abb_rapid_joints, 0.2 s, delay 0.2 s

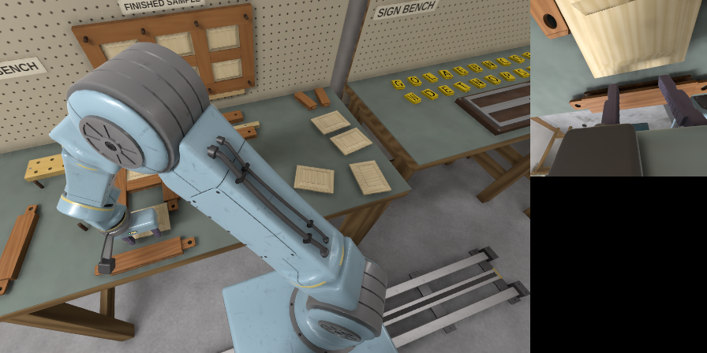R joints -49 36 6 109 -16 40 48, 348 390 35, 0 0 -100, 1 -100 0, 51. Torso joints 506. Base. Camera 10 161 635, 56 -19 -80, -31 -95 0
MoveAbsJ [-49.4,36.3,5.6,109.3,-15.9,40.4,47.8], vmax, fine, tool0;
g_MoveTo 50.8;
Set_torso [506.2];
Set_base [0.0,0.0,0.0];

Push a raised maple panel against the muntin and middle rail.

MoveAbsJ [-48.5,38.9,5.4,108.3,-15.8,38.6,47.4], vmax, fine, tool0;
